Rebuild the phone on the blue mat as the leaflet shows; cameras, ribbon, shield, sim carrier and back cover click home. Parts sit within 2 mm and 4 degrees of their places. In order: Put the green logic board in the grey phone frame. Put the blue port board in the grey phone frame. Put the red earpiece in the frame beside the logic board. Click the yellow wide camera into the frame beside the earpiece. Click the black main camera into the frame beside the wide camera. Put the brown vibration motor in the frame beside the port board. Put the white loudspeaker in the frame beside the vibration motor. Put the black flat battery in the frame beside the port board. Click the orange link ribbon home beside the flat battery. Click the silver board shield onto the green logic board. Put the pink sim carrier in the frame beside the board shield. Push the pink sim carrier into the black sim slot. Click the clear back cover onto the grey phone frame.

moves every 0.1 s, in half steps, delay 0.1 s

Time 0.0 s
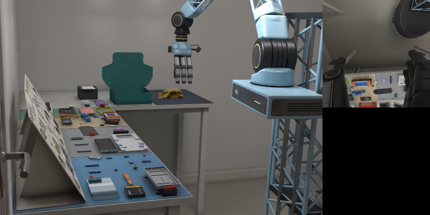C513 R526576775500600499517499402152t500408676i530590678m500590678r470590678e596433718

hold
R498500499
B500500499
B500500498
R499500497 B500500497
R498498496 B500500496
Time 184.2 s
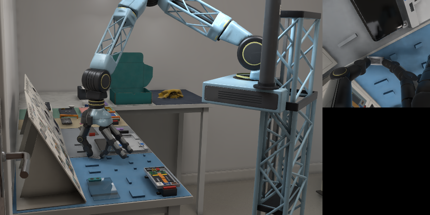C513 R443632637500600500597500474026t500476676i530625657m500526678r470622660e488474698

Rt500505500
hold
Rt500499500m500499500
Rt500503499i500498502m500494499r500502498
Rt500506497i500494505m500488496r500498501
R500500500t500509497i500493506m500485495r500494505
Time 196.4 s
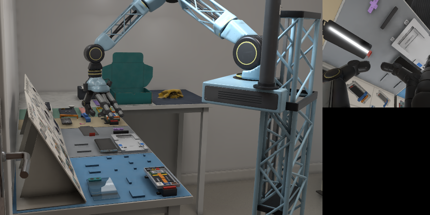C513 R429614717506600495575492434022t500475658i530625657m500521660r470625657e511471745

R445500600498522499500t500502500i500499500m500500499r500501500
R445500600500522500500t500502500i500499500m500498499r500500501e493550533
R444500601500522500500t500502500i500502499m500502501r500502499
R444502604500520500500m500502501
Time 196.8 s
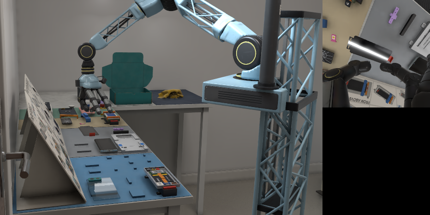C513 R418614737506600493564490423019t500476658i530623658m500519659r470625657e509482751

R446514601500518500500
R448530594500516500500
R458548577502514501500
R468558560502512501500
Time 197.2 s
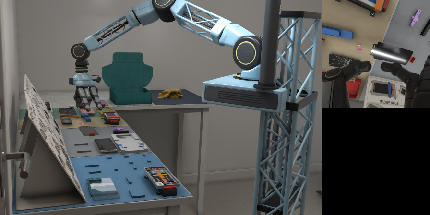C513 R407618756506599491553489416020t500477658i530624658m500520660r470625657e505496754

R479560536502510501500
R487556522
R495546509
R498532503501502503500
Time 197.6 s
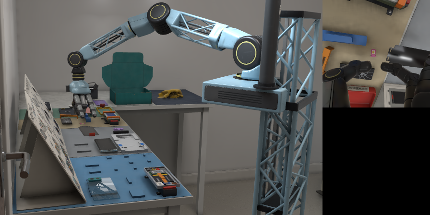C513 R403630764506599491549489413020t500477658i530624658m500520660r470625657e501508755

R498516499
hold
hold
hold
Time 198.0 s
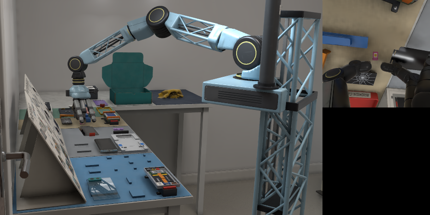C513 R403633764505599491548489413020t500477658i530624658m500520660r470625657e501509755

hold
R503506502501498498500
R503514502
R503520502500498500500
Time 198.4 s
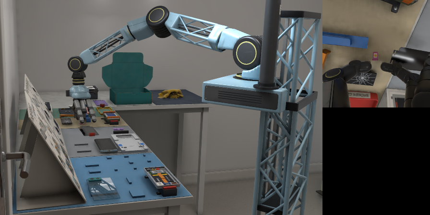C513 R403634764506599491549489413020t500477658i530624658m500520660r470625657e500509755

R502520501
R502516501
R500514500
R500508500
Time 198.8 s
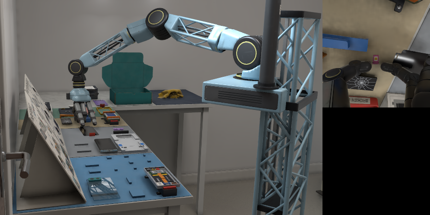C513 R403637764505599491549489413020t500477658i530624658m500520660r470625657e500512755

R500504500
Rt500501501m500499500
Rt500504501m500495500
Rt500504501
Rt500504500m500495500
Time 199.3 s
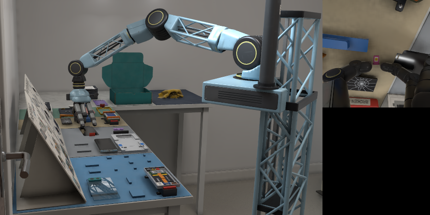C513 R403637764505599491549490413013t500480657i530624658m500517660r470625657e500512755

Rt500503500m500495500
Rt500503500m500495500
Rt500499500m500499499
Rt500501499i500499501m500495497r500498501
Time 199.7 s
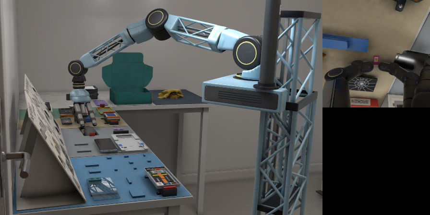C513 R403637764505599491549490413009t500482658i530624658m500515661r470625657e500512755

Rt500504497i500495504m500490493r500495505
Rt500507497i500491507m500487493r500491507
Ri500492507r500491507
R500496500t500508497i500492506m500486493r500492506
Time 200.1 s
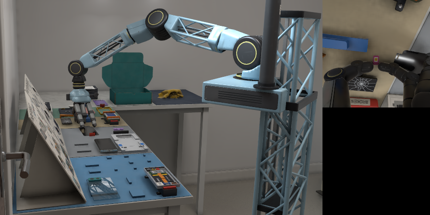C513 R403637764505599491549490413009t500481657i530617663m500514660r470617664e500512755

R500490500i500492506r500492505
R500480500t500508496i500492505r500492505
R500472500i500493505r500493504
R500468500i500494504m500488493r500492504
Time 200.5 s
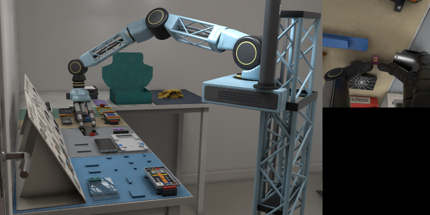C513 R403635764505599491549490413009t500481658i530608670m500513660r470607670e501509755

R501472498
R500480500i500501499r500494503
Ri500501499r500494503
R500500500
